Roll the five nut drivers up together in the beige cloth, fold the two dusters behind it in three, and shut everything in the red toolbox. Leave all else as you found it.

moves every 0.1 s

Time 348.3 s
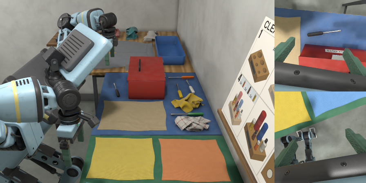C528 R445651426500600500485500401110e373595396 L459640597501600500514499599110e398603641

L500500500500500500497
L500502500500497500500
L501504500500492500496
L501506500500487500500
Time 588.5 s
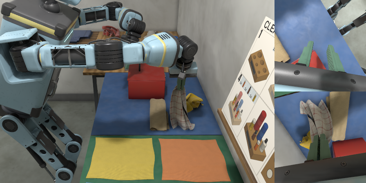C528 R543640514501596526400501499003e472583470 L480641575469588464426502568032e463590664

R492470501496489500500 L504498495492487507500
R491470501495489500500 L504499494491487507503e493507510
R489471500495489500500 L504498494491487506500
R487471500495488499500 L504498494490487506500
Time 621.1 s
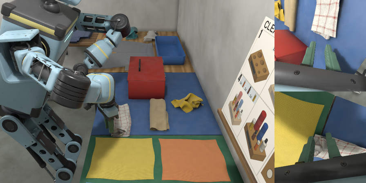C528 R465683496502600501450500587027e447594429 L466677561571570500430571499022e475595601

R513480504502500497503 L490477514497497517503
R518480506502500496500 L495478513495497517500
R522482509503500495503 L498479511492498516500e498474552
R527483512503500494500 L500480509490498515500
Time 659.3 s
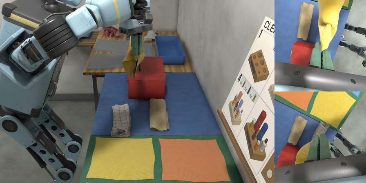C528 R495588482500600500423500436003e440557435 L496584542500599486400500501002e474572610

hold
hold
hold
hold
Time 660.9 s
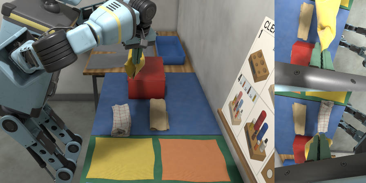C528 R495598488491595529407502464003e439565429 L496584542500599486400500501002e474572610

R499508505506506503500
R500506504505506503500
R500505504505505502500
R500504503504504502512
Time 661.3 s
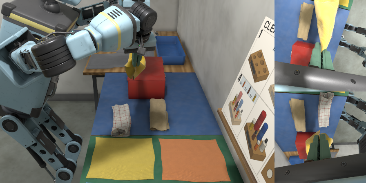C528 R495602491489591539404500473003e438568428 L496584542500599486400500501002e474572610

R500502502
hold
R500500500
R500500500500500500515
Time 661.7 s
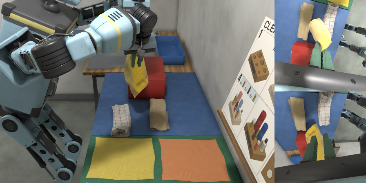C528 R495602491489591541403500475015e438568427 L496584542500599486400500501002e474572610

R500498499
R500496498
R501493497
R501491496
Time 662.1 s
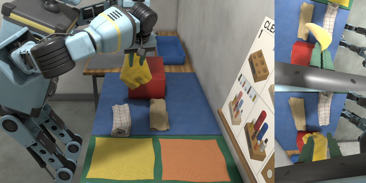C528 R495601490489591541403500475030e438568427 L496584542500599486400500501002e474572610

R501493497
hold
hold
hold
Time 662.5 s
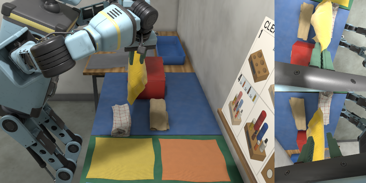C528 R495599490489591541403500475030e438568427 L496584542500599486400500501002e474572610

hold
hold
hold
hold
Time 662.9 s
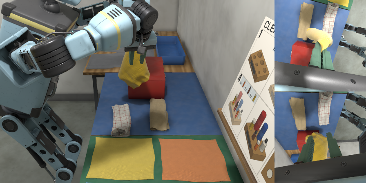C528 R495599490489591541403500475030e438568427 L496584542500599486400500501002e474572610

hold
hold
hold
hold
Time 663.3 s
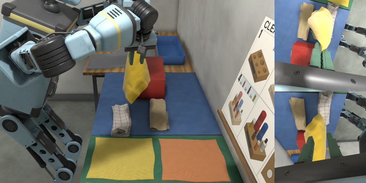C528 R495599490489591541403500475030e438568427 L496584542500599486400500501002e474572610

hold
hold
hold
hold
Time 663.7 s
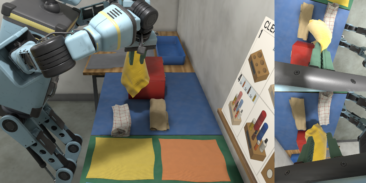C528 R495599490489591541403500475030e438568427 L496584542500599486400500501002e474572610

hold
hold
hold
hold
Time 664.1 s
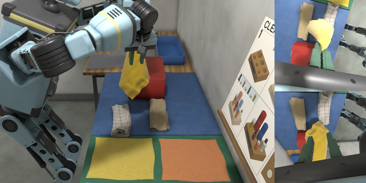C528 R495599490489591541403500475030e438568427 L496584542500599486400500501002e474572610

hold
hold
hold
hold
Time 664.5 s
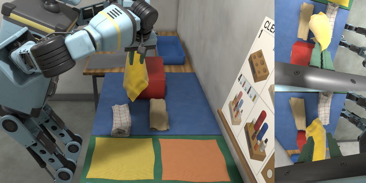C528 R495599490489591541403500475030e438568427 L496584542500599486400500501002e474572610

hold
hold
hold
hold
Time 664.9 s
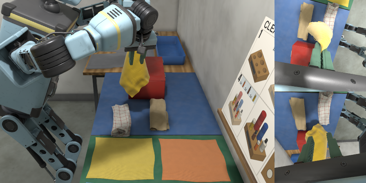C528 R495599490489591541403500475030e438568427 L496584542500599486400500501002e474572610

hold
hold
hold
hold
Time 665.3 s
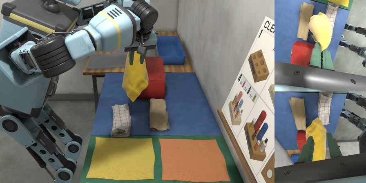C528 R495599490489591541403500475030e438568427 L496584542500599486400500501002e474572610

hold
hold
hold
hold
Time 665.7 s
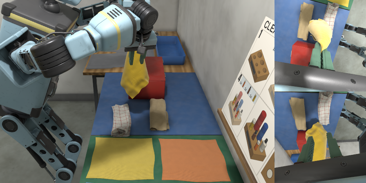C528 R495599490489591541403500475030e438568427 L496584542500599486400500501002e474572610

hold
hold
hold
hold
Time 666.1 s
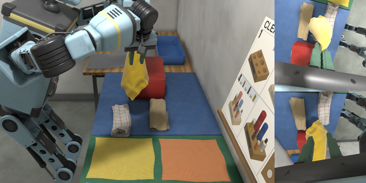C528 R495599490489591541403500475030e438568427 L496584542500599486400500501002e474572610

hold
hold
hold
hold
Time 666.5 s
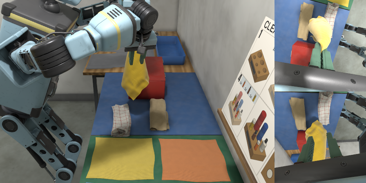C528 R495599490489591541403500475030e438568427 L496584542500599486400500501002e474572610

hold
hold
hold
hold
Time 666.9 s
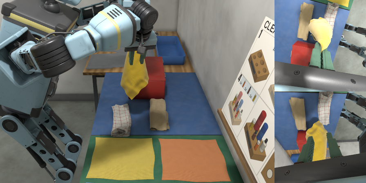C528 R495599490489591541403500475030e438568427 L496584542500599486400500501002e474572610

hold
hold
hold
hold
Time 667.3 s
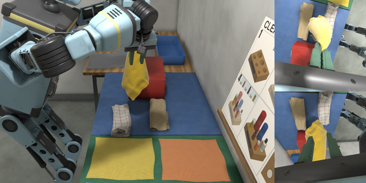C528 R495599490489591541403500475030e438568427 L496584542500599486400500501002e474572610

hold
hold
hold
hold
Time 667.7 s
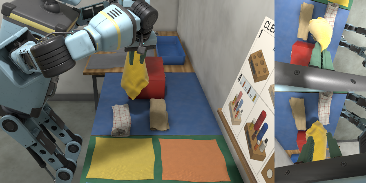C528 R495599490489591541403500475030e438568427 L496584542500599486400500501002e474572610

hold
hold
hold
hold
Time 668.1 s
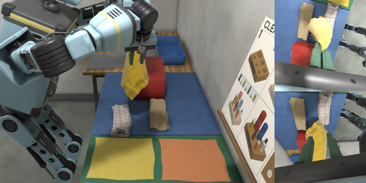C528 R495599490489591541403500475030e438568427 L496584542500599486400500501002e474572610

hold
hold
hold
hold
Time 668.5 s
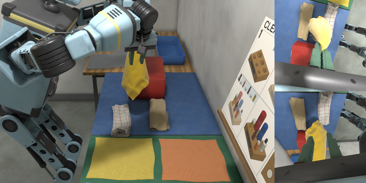C528 R495599490489591541403500475030e438568427 L496584542500599486400500501002e474572610

hold
hold
hold
hold
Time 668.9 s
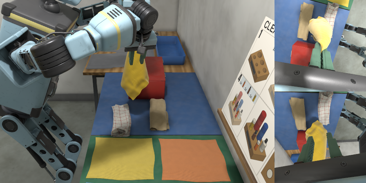C528 R495599490489591541403500475030e438568427 L496584542500599486400500501002e474572610

hold
hold
hold
hold
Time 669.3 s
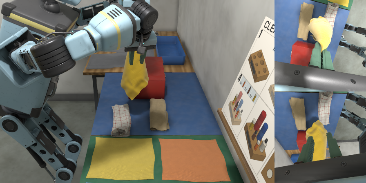C528 R495599490489591541403500475030e438568427 L496584542500599486400500501002e474572610

hold
hold
hold
hold
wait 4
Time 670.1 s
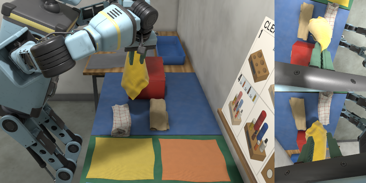C528 R495599490489591541403500475030e438568427 L496584542500599486400500501002e474572610

hold
hold
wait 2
Re500503499
Re504510499
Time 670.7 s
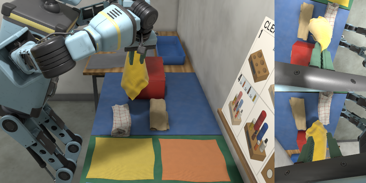C528 R495599490489591541403500475030e438568427 L496584542500599486400500501002e474572610

Re507517499
R500500500e509519500
Re508519500
R500500501e507517500
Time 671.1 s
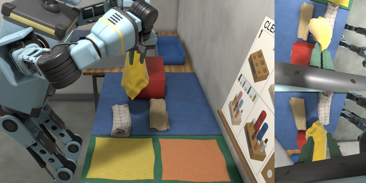C528 R495599490489591541403500475030e441575427 L496584542500599486400500501002e474572610

Re507517502 Le500502500
Re508516503
Re509517504
R501500500500500499500e507518503
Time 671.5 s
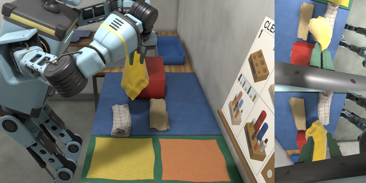C528 R495599490489591541403500475030e445583428 L496584542500599486400500501002e474573610

Re507516504
Re509518506
R500500501e511519508
Re511519509
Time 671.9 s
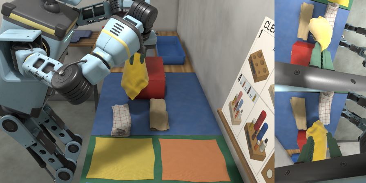C528 R495599490490591541403500475030e448590430 L496584542500599486400500501002e474572610

Re510518509
R500499500e507516508
R499502500502501500500 L500500500500498500500
R499505500504502500500 L502501500500494500500e498491506
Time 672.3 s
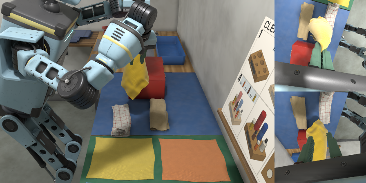C528 R495600490490590542403501476030e451597433 L496584542500599486400500498002e474572610

R498509500505504501500e489504489 L503502501500489500500e497488508
R497510501506505501500e486503487 L504501501500486500500e497487508
R496510501507506500500e484506486 L504502501500485500500e497488507
R496511501507506500500e483508487 L504501501500485500500e496486507
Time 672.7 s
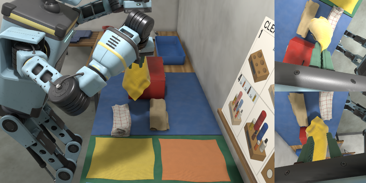C528 R494604490493586551401502484030e446599428 L498585543503599486402500478002e472567614

R497513501508506501500 L504502502500485501500e496488506
R497511501508506500500 L504500502500484500500e495485505
R497512500508505500500 L505502502500483500500e496489504
R497510500508505500500 L504501501500484500500e497493502
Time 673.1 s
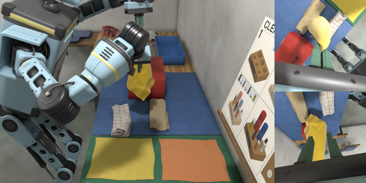C528 R492609490498579561400503492030e438603423 L500585543506599487411500455002e470561616

R497513501507506501500 L504502501500484500500e499497500
R497512501507506501500 L504502501500484500500e499497500
R497511501508506500500 L504501502500484500500
R496511501508506500500e480509491 L504502502500484500500
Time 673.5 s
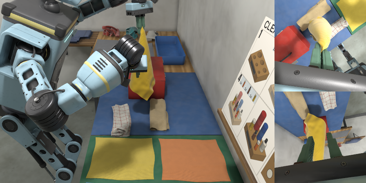C528 R491614491504572569400503502030e430606419 L501586544509599489424500435002e470560616

R497510501507506500500 L504501501500484500500
R497510502507506500500 L504501501500484500500
R497510503508506500500 L504502502501484500500
R497510503507506499500 L504502502501484500500
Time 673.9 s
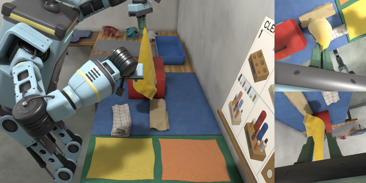C528 R490618491509565575401503510030e422608416 L503587544511599491439500421002e469559616

R497510503507506499500 L504502501500484500500
R497510503507506499500 L504501501500484500500
R498510503507507499500 L504501502500484500500
R497509504507507499500 L504502502500484500500
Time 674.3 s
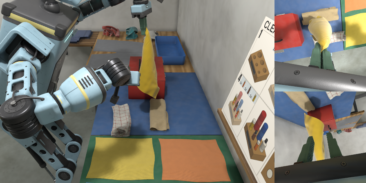C528 R489622493519556580402503522030e414607413 L505588545513599495462500407002e469558615

R497508505507507499500 L504502501500485500500
R497508505507506498500 L504501501500485500500
R497508505506506498500 L504501501501484500500
R497508505506507498500 L504502502501484500500
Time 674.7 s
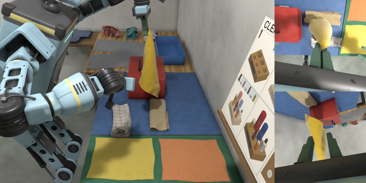C528 R488626495529548583405503531030e407604411 L506588546513599498485500401002e469558614

R498508506506507498500 L503502501500484499500
R497507506507507498500 L503501501500484499500
R497507507506507498500 L504501501500484500500
R497507507506507498500 L504502501500484501500
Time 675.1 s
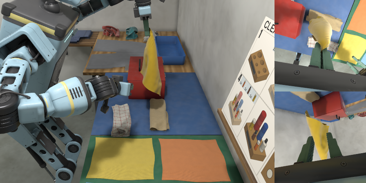C528 R487629498539540583409503541030e402600410 L508589546514599501509500400002e468557612

R498507507506507498500 L504502501500484500500
R498506507506507497500 L504501502500484500500
R497506508506507497500 L503501502500484500500
R497506507506507497500 L503502501500484500500
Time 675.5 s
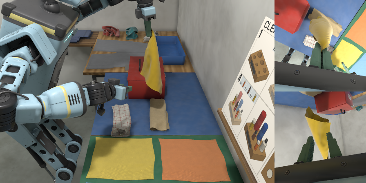C528 R486632501549531581414502551030e400599409 L509590547513599504532500405002e468557610

R497505508507507497500 L503501501501484500500
R498505507506507497500 L503501501501485500500
R498506506505507498500 L503501501500486500500
R498505505504506498500 L503501501500488500500
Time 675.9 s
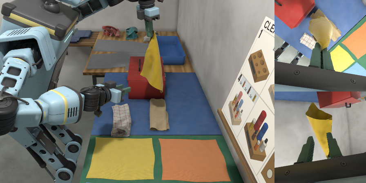C528 R485634504557523578419501559030e399602409 L511590547512599507550500413002e467557608

R499505503504505498500 L503501501500489500500
R499504502503504498500 L502501500500491499500
R499503502503503499500 L501501500500493500500
R499502502502502499500 L501500500500495500500
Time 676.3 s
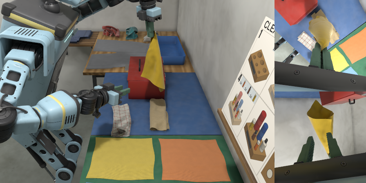C528 R484636505563518576423500564030e396610410 L511590547511599509562500422002e467557606

R499502501501502500500 L501500501500497500500
hold
R500500500 L500500500500499500500
hold
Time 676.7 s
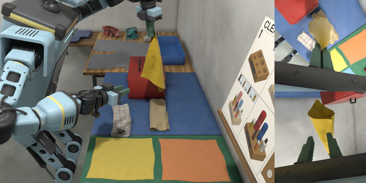C528 R484637505564518575424500565030e396611411 L512590547511599509564500423002e467557606

hold
hold
hold
hold
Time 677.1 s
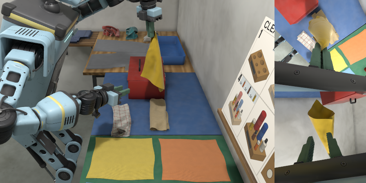C528 R484637505564518575424500565030e396611411 L512590547511599509564500423002e467557606

hold
hold
hold
hold
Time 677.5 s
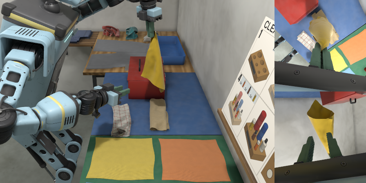C528 R484637505564518575424500565030e396611411 L512591547511599509564500423002e467557606

hold
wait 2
R502500505 L500500500500498500500
R505500509500501500500 L501500499500495500500
R507499511499502500500 L502500498500493500500
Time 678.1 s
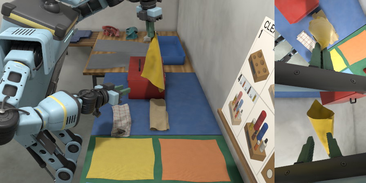C528 R485637507564518574424500565030e398612411 L512590547510599509566500425002e467557605

R507500513499502500497 L502500498500493500500
R508499514500502501500 L501500498500492500500
R509500515500502501500 L501500498500491500500
R509500515499503501500e518513507 L501500498500491500500
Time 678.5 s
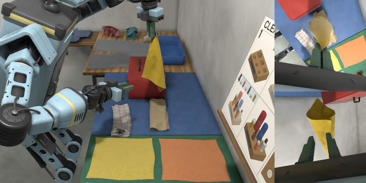C528 R489637512567519572427500568027e406614413 L512590546509599510575500434002e467557603

R509500516499503501500 L502500497500491500500
R509499518499503501500 L502500497500491500500
R510500518499504500497 L501500498500491500500
R506500512 L501500499
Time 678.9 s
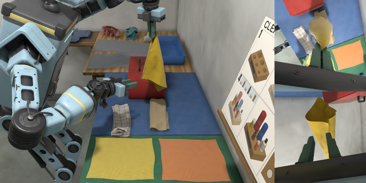C528 R492637519570520569430500571027e415621417 L513590545508599511582500443002e466557599

L501500500500498500500e503507498
Le504509500
R501500504500501501500 L500500499500498500500
R505500513499503501500 L501499499501496500500e500504494
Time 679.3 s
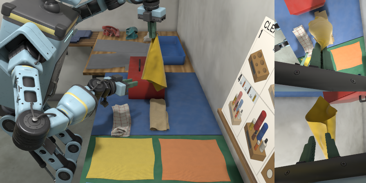C528 R494637521571521567431500573024e417623418 L513591545507599511585500447002e467560599

R508500519499505501500 L501500498500494500500
R509500519499506501500 L501501498500494500500
R507500517499505501500 L501500498500495500500
R505499515499504501500 L500500498500496499500
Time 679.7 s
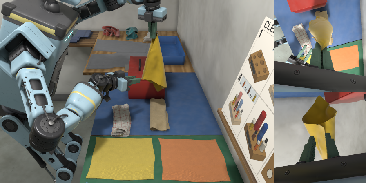C528 R497637529575523562437500577024e425631425 L514591544506599512589500454002e467560596

R505499513500504500500 L500500499500497499500
R504500511500503500500 L501500500500498500500
R502500507500502501500 L501500500500498501500
R501500503
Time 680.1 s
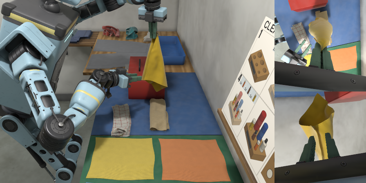C528 R499637534578524558440500580024e430635431 L514590544506599512590500457002e467561595

hold
hold
hold
hold
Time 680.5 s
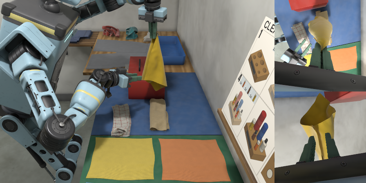C528 R499637534578524558440500580024e430636431 L514591544505599513590500457002e466561595

hold
hold
hold
hold
